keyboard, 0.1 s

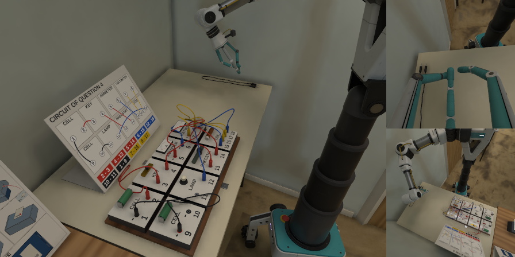R 218 555 1213, 58 81 -10, -68 41 -60, 20, tips 0 -2 197, 23 13 200, 18 -10 178. Base. Camera 711, 0 60 80, 100 0 0

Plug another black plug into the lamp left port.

> d10 f11 w18 l1
